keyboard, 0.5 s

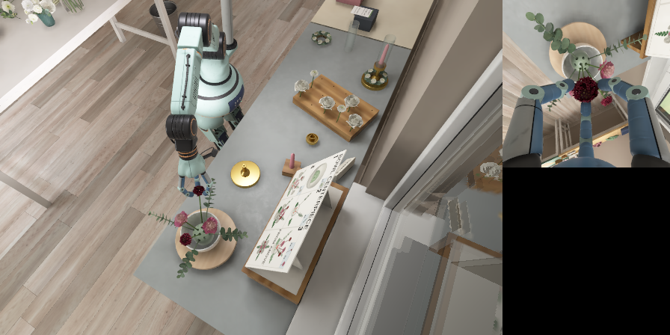R -247 940 457, 1 93 -37, 16 -37 -92, 38, tips 0 -29 146, 25 14 146, -21 11 145. Base. Camera 1236, -6 87 50, 100 7 0

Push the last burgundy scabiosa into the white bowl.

> f5 s2 x15
